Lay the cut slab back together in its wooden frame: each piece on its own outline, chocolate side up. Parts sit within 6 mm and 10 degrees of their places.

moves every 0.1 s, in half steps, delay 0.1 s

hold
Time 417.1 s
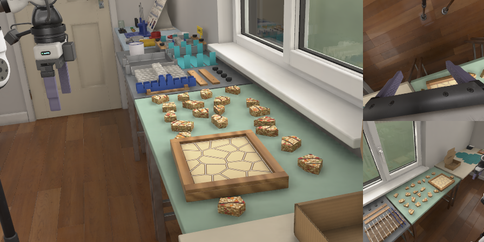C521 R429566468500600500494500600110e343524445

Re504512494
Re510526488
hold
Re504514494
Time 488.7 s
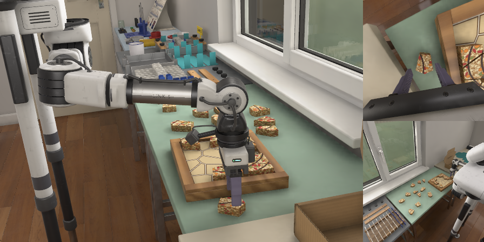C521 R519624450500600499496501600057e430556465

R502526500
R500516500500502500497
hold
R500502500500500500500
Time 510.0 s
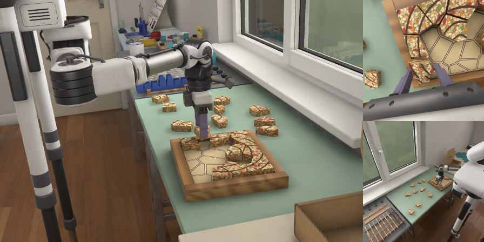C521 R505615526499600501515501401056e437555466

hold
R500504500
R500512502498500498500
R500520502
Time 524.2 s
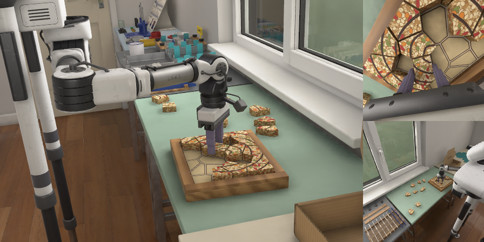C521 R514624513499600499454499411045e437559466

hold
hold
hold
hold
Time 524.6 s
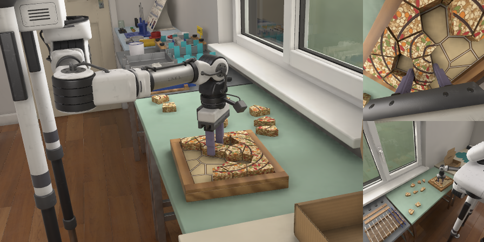C521 R514624513499600499454499411051e437559466

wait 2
R500478502
R500458504502500498500
R502460522500494500500e512472504
R507472544500486502539
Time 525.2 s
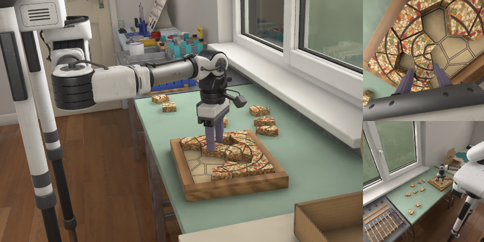C521 R514618514500600500455500411051e438556467

R511484572500480500500
R514492592500474500500
R514496604500470500500e579498533
R516498610500468500500e585496540
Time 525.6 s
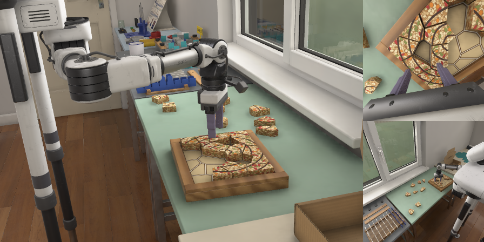C521 R516615528499600499468499405073e447555470

R516500612500468500500e587496548
R516502614500468500500e587500554
R516500614502468500500e581502556
R514500612502468498500e577502563
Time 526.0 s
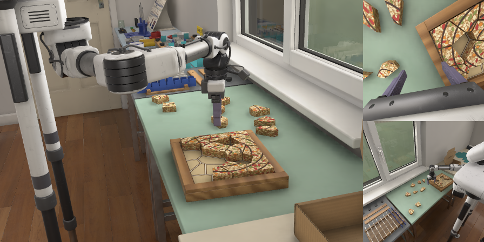C521 R519615552499600499492499400090e466554480

R514508602500472498500e571510565
R514516590500476500500e563510565
R509528572502480500500e545514551
R507532550502484500500
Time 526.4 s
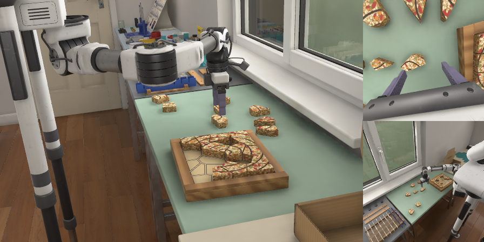C521 R522617575500600499513499401090e482555494

R504518526
hold
R498502500
hold
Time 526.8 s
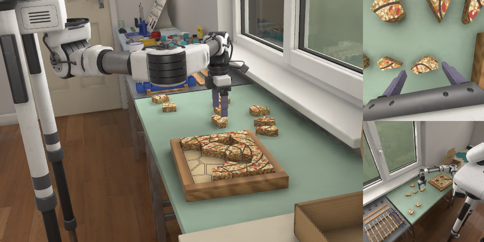C521 R523621582500600499520500402090e487558499

hold
hold
R500512500
R500526500
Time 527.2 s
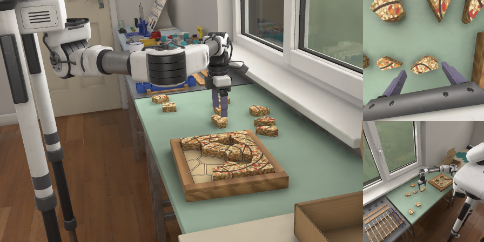C521 R523621582500600500520500402090e486559499

R500534500
R502532500
R500524500
R500516500500500500497
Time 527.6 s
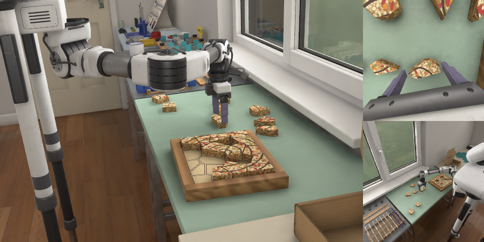C521 R523628582500600500520500402090e486562499

hold
hold
hold
R500500500500500500497
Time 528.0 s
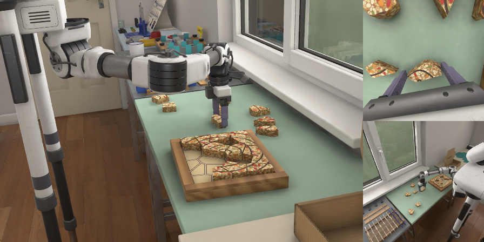C521 R523630582500600500520500402087e487563500

hold
R500500500500500500497
hold
R500500500500500500497
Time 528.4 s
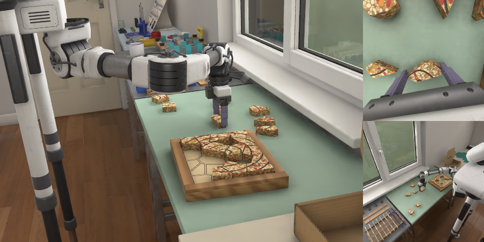C521 R523630582500600500520500402081e487563500

hold
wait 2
R500474500500500500497
R500446496500502500500
R496434480500516498500e486460482
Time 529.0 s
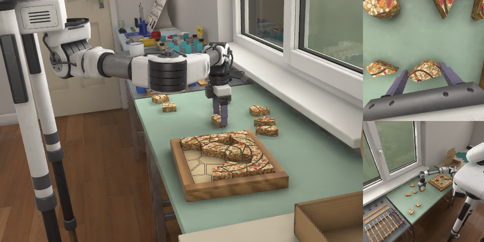C521 R523628582499600500520500402079e486562499

R491440462500532500500e473460469
R491456438500552500500e459470455
R488476420500566502500e445486441
R486490410500576502500e439492441
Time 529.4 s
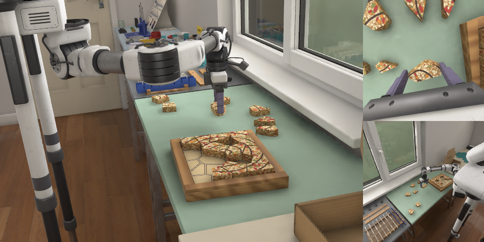C521 R522615574500600500497500400079e481555493

R484498406500580500500e429496437
R484500402500582500500e427494445
R484500402500582500500e425496449
R484500404500582500500e425496455
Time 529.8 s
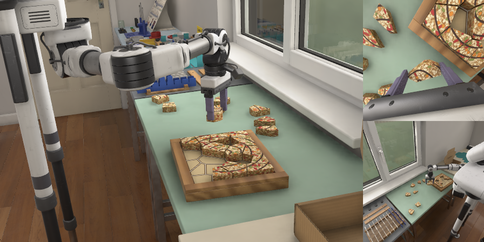C521 R519614553500600500441500419079e466553480

R484500404500582500500e423492459
R484500402500582502500
R486500402500582502500
R486500404500582500500e430496475
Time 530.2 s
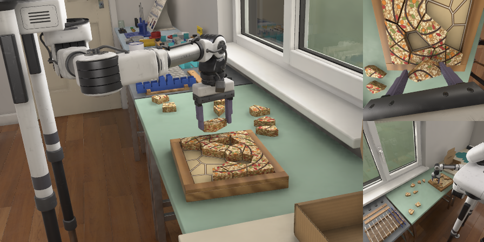C521 R515614532500600500405500469079e449552470

R484500406498580500500e432492479
R484498410498574500500e440492485
R487500422500566500500e448494489
R491506440500552500500
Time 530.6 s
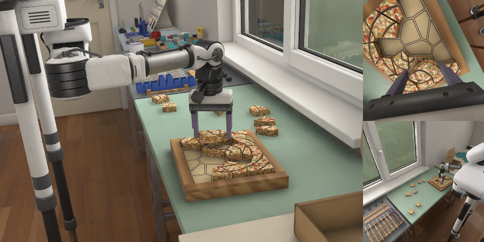C521 R512614509500600500406500535079e431551465

R493512456500536500500
R498510478500518500500
hold
R500500500
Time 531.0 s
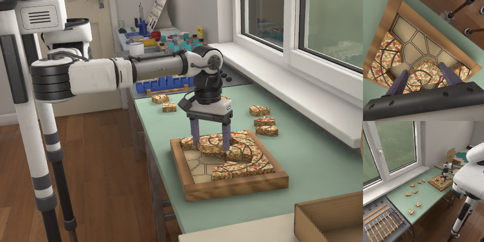C521 R511616502500600500417500555079e428552465

hold
R500500500
R500506500
R500512500500500502500
R500520500
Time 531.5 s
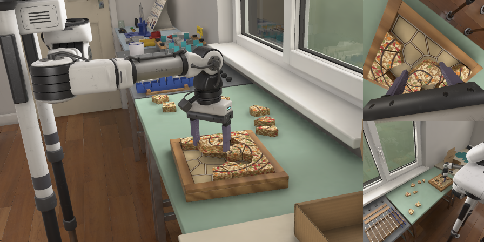C521 R511616502500600500417500555079e428553465

R500526500
R500526500
R500522500
R500516500
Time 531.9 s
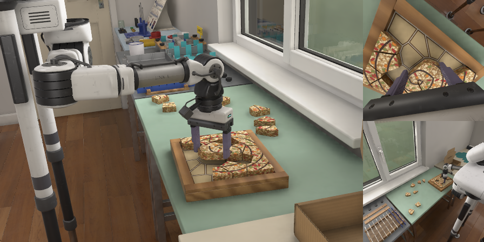C521 R511621502499600500417499555079e429555465

R500508500500500500506
hold
hold
hold
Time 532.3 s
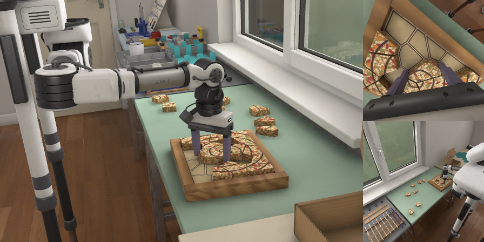C521 R511624502499600500417499555081e429557465

hold
hold
R500480500e498484500
R500460504e496474500
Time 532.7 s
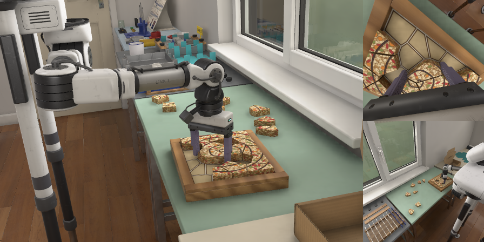C521 R511622502499600500417499555085e429555465

R502462524e512476504
R505474552500500500464
R512484584500498500500
R514490608500496500500
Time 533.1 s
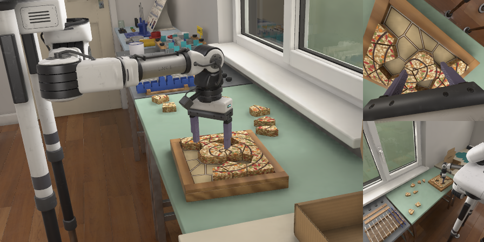C521 R511616509500600500417500555085e431552465

R516496622500496500500e582492524
R516500628e593488534
R516500630500496500500
R516500630
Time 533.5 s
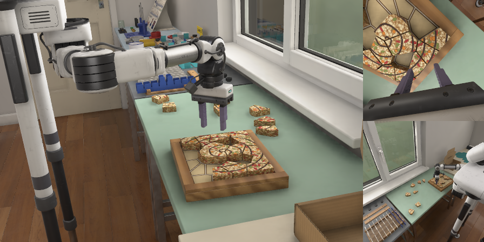C521 R515615540500600499415500552049e454550473

R516500630502496500500e599500560
R516500628e597500570
R516500628500498500500e596498580
R514500630500496500500e590498586
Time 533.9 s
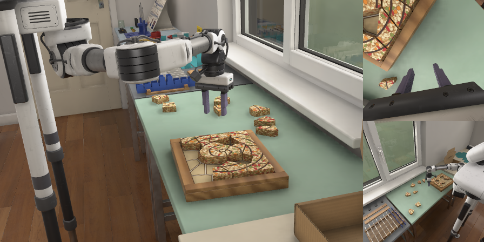C521 R519615568499600499414500551049e476550489

R514500630e584504594
R516500628502496498500e574506597
R514508618e562508595
R512516604500498500500e550510587
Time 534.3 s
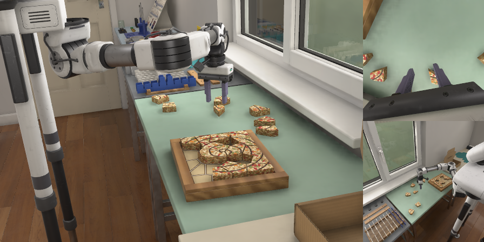C521 R522615592500600499412500548049e490551505

R510526582500498500500e537512575
R507532558
R505522530
hold
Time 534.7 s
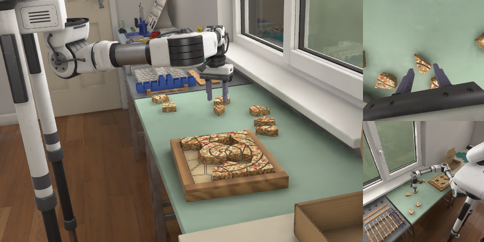C521 R524621609500600499412500548049e499554522

hold
hold
R500512500
R500524498
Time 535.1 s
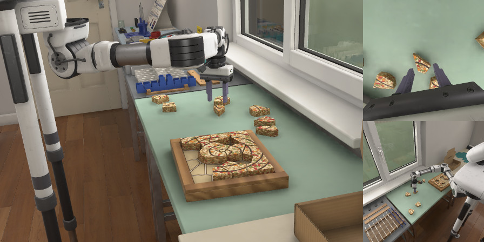C521 R524621609500600499412500548049e499554522

R500530498
R500532500
R500524500
R500514500502500500497
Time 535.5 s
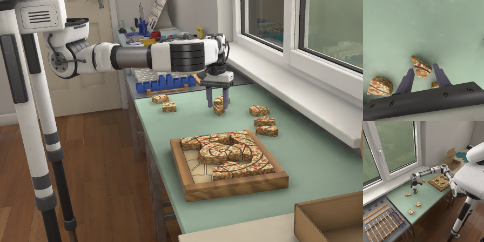C521 R524628608500600499412500547049e499558522

R500506500
hold
R500500500500500500497
hold
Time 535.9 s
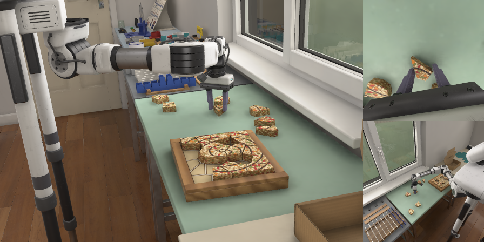C521 R524629608500600500412500547043e499559522

R500500500500500500497
hold
R500500500500500500497
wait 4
R500472500
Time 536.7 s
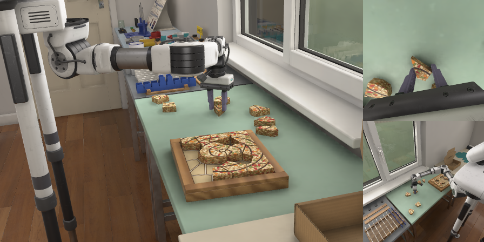C521 R524629608500600500412500547039e499559522

R500446496e498468498
R494436478e490458480
R487440454
R483456426
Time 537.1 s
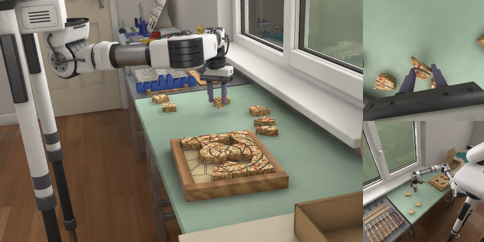C521 R523618605500600500412500548039e496552517

R476476404500502500500
R474490390500504500500e440490407
R472498385e430492407
R470500385498502502500e422498407
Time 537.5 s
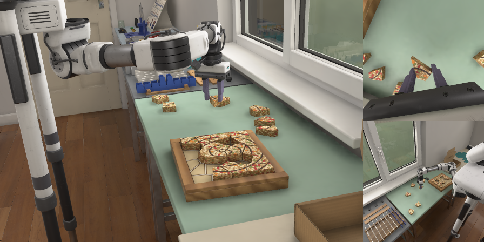C521 R518614587500600500413500549039e487550502

R470502385500504502500e414502414
R472500385e406498420
R472500385500502500500e401496428
R472500385498502500500
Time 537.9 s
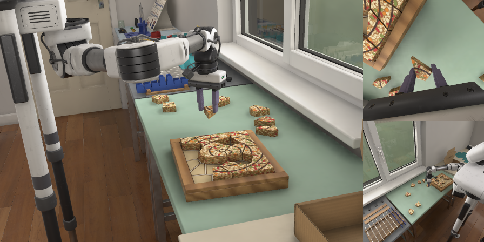C521 R512614562500600501414499551039e468550482

R472500383498504500500
R470500383
R470500385500502502500e389500460
R472500385500504502500e395494472
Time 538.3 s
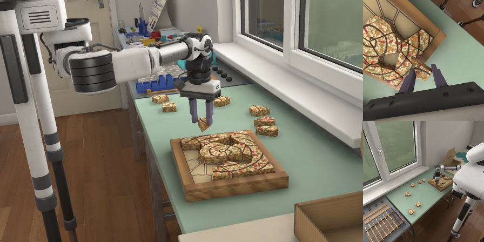C521 R505614533500600501415500553039e438551467

R472500387
R472500395498502500500
R476502406498502500500
R483508426e448502497
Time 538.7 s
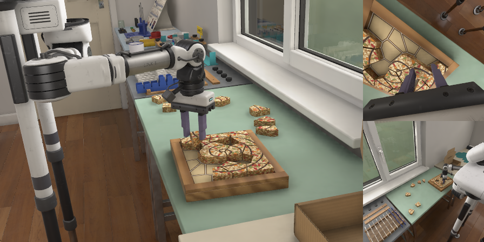C521 R499613512500600501416499554039e422552464

R487512448500502502500
R493508472
hold
R500500500
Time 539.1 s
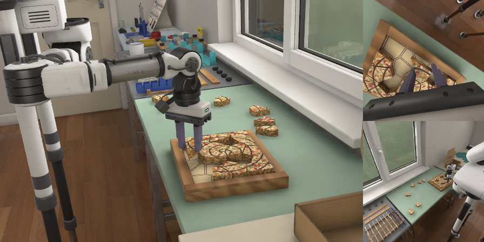C521 R497615500499600501417498555039e414553464

hold
hold
R500506500498500498500
R500512500
R498520500
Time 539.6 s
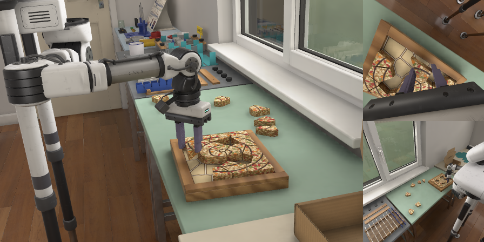C521 R496616500500600500417500555039e414553464

R500526500
R500526500
R500522502
R500516500
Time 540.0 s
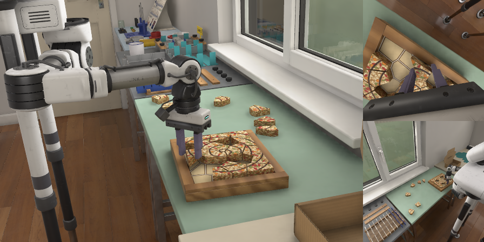C521 R496621500500600500417500555039e414556463

R502508500500500500506
hold
hold
hold
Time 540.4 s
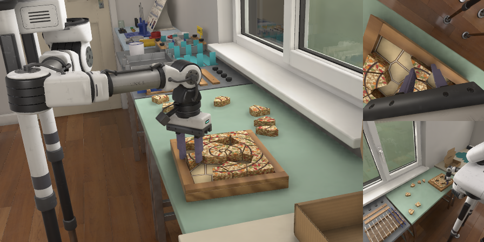C521 R497623500500600500417500555039e414557463

hold
hold
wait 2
R498482500
R498464504e500474502
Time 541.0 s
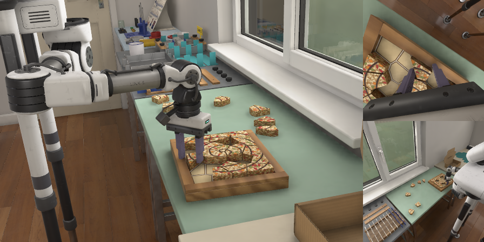C521 R496623500500600500417499555045e414556463

R494464524500502500500
R491474552500504500516
R486484582500504500500
R480492606500504500500e546488503
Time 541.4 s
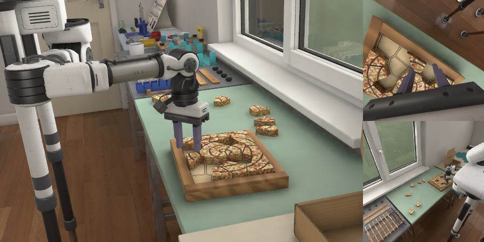C521 R495616506500600500418500557045e415553464

R476496622500506500500e562488505
R476500628500506500500e580494508
R478502628502506500500e598496520
R482500630502506500500e615494530
